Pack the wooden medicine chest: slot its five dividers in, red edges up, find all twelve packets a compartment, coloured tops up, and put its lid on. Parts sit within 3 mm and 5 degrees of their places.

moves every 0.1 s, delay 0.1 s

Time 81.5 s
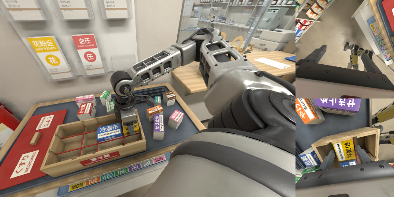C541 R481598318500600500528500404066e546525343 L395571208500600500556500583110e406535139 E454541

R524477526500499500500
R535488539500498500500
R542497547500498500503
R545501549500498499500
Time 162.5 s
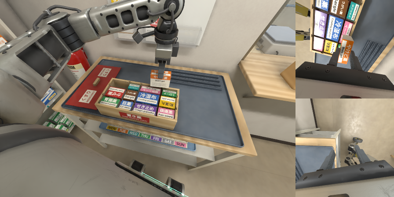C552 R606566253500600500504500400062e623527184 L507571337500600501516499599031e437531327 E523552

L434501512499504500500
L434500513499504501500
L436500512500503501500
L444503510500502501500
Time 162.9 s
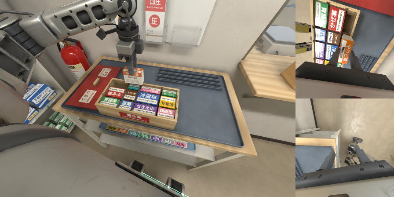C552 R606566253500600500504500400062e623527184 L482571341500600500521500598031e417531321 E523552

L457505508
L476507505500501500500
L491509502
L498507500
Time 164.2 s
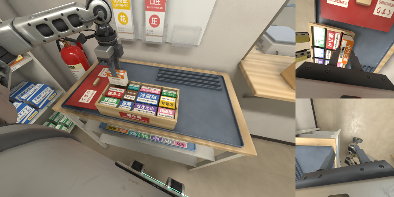C552 R606566253500600500504500400062e623527184 L466577344500600500523500597031e403532311 E523552

L499521502
L499525501
L500526501
L501521500
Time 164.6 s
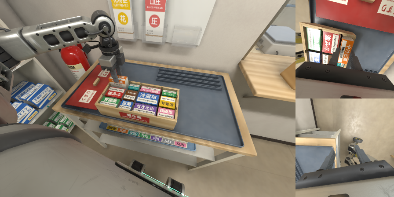C552 R606566253500600500504500400062e623527184 L466586345500600500523500597031e402535311 E523552

L501513499
L500505499
hold
L500501500
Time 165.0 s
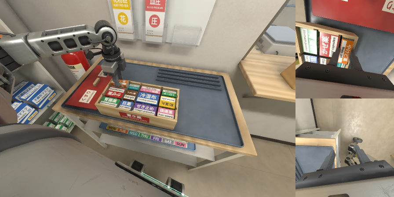C552 R606566253500600500504500400062e623527184 L466591345500600500523500597031e402537310 E523552

hold
L500501500500500500511
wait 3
L499500501500499500500
L496497502500497500500
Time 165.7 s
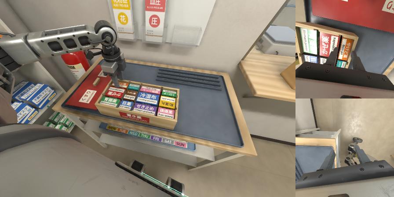C552 R606567253500600500504500400062e623527185 L466591345500600501523499597042e402537310 E523552

L490493505500493500497
L481493509500483500500
L472497512500473500500
L470500513499468500500
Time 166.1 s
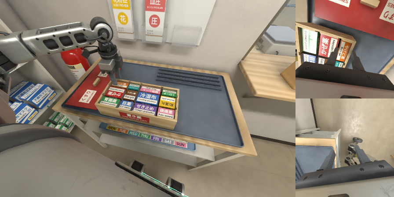C552 R605567253500600500504500400062e623527184 L462589347500600501510499599039e400536309 E523552

L473501512499467500497
L476500511500467500500
L477500511501467501500
L477500511500467501500
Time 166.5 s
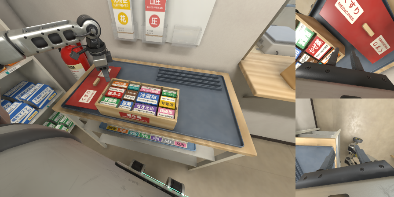C552 R605566253500600500504500400062e623527184 L450589352500600500462500593036e396534304 E523552

L477500511500467500500
L476500511500467500500
L475500511500467500497
L472503512500467500500
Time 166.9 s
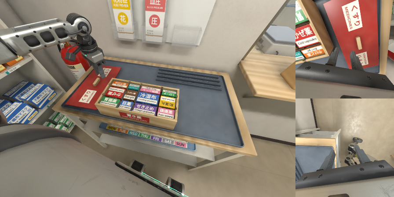C552 R606566253500600500504500400062e623527184 L440589357500600500422500563036e393534302 E523552

L471507513500469500500e496496496
L477515510500477501500
L485521507501487501500
L493519503
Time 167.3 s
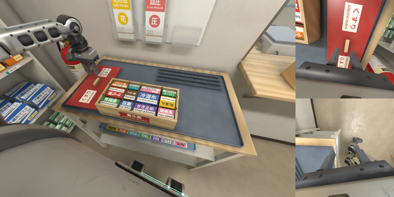C552 R606567253500600500504500400062e623527184 L428594362500600499402500522033e392534300 E523552

L498512501500499500500
L500506500
L500503500
L500501500
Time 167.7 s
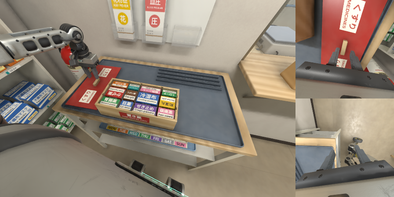C552 R605567253500600500504500400062e623527184 L426598362500600499402500519033e392534300 E523552

hold
hold
L502508500501500499500
L503516499
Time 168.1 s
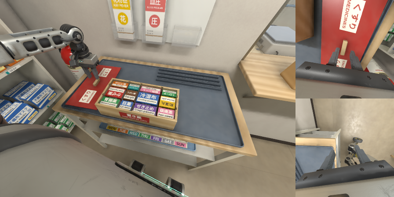C552 R605567253500600500504500400062e623527184 L427600362500600500402500520033e392534300 E523552

L502520499
L500519500
L500514500
L500507500500500500467
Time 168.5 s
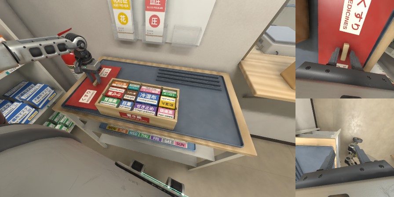C552 R605567253500600500504500400062e623527184 L427607362500600500402500519033e392536300 E523552

L500502500
hold
hold
L500498500
L500490500
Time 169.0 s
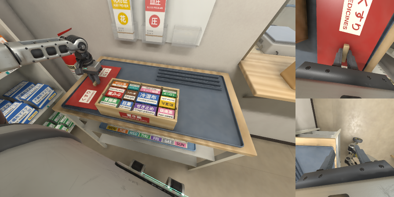C552 R606567253500600500504500400062e623527184 L427608362500600500402500519015e393536301 E523552

L500477500
L501460500
L503449499500501500500
L512450493500509500500
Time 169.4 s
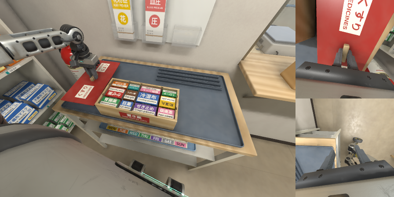C552 R606567253500600500504500400062e623527184 L427596362500600500402500520015e392534300 E523552

L525459485500518500500
L538476477500526500500
L547491472500532500500
L547499472500535500500
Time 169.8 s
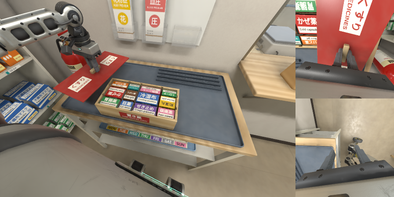C552 R606567253500600500504500400062e623527184 L440581355500600501412500548015e392532300 E523552

L545500473499536500500e512501514
L543500474499536500500e515501516
L542499475500535500500e517503517
L542500474500535500500e519504518
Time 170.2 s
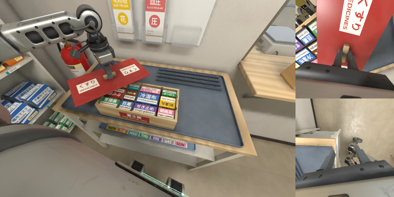C552 R606567253501600500504500400062e623527184 L459582343500600500450500587015e397533305 E523552

L544500473500535500500
L548500472500535500500
L550500471499533500500
L544502473499526500500
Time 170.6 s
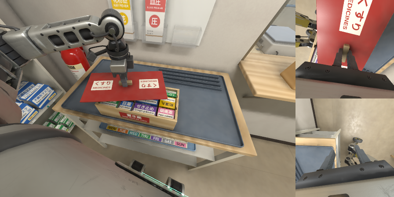C552 R606567253501600500504500400062e623527184 L479582331500600501501499600015e407535314 E523552

L534504479500517499500
L519507488500508499500
L507509496
L501507500500500500500
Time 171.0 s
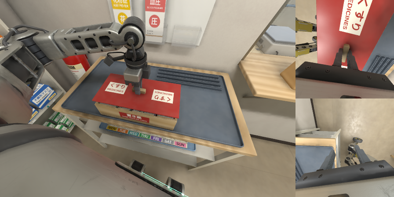C552 R605567253500600500504500400062e622527184 L491584324500600500523500597015e420538321 E523552

L500503500
hold
hold
L498504500
L497507500499501499500
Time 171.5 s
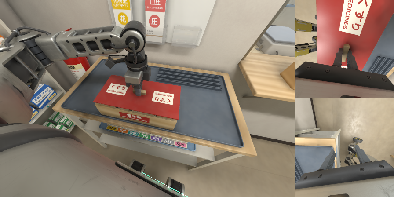C552 R606567253500600500504500400062e623527184 L491586324500600500523500597015e420539321 E523552

L498507500
L500506500
L500505500
L500504500
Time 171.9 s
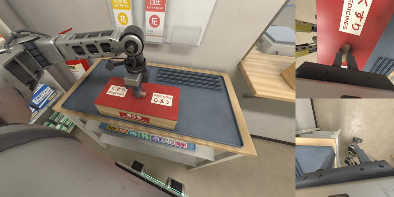C552 R606567253500600500504500400062e623527184 L491589324501600499524500597015e419540320 E523552

hold
hold
L500500500
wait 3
L500500500500500500512
hold
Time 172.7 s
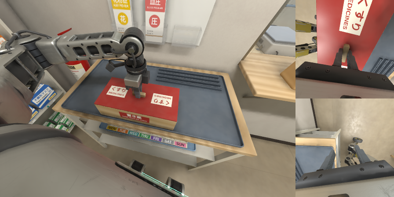C552 R606567253500600500504500400062e623528184 L491589324500600500524500597015e419540320 E523552

hold
hold
L500497500
L500491500
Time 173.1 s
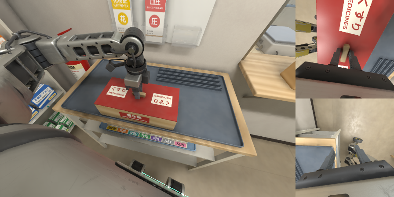C552 R606567253500600500504500400062e623527184 L491589324500600500524500597027e419540320 E523552

L498483499
L495476497
L487472493
L474472486
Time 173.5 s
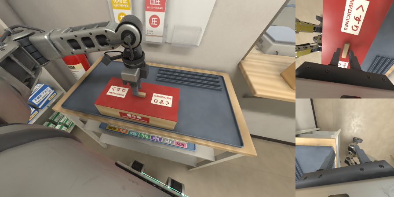C552 R605567253500600500504500400062e623527184 L489581323501600500524500597027e418538321 E523552

L464475481
L464478481
L471482485
L481488490
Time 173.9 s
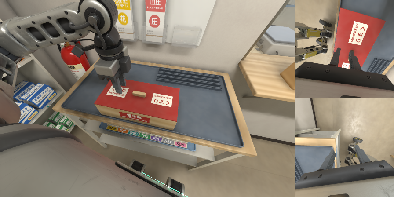C552 R606567253500600500504500400062e623527184 L475570315501600500524500597027e406532314 E523552

L489494494
L495498497
hold
hold
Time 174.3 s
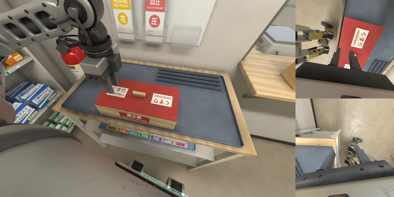C552 R606567253500600500504500400062e623527184 L471568313501600500524500597027e401531310 E523552

hold
hold
hold
hold
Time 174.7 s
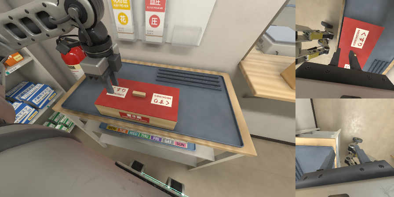C552 R606567253500600500504500400062e623527184 L471568313500600500524500597027e401531310 E523552

hold
hold
hold
hold
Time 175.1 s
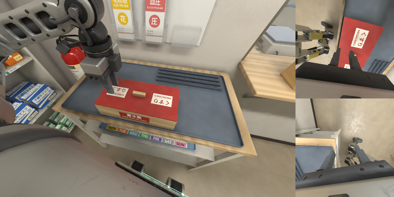C552 R606567253500600500504500400062e623527184 L471568313500600500524500597027e401531310 E523552

done
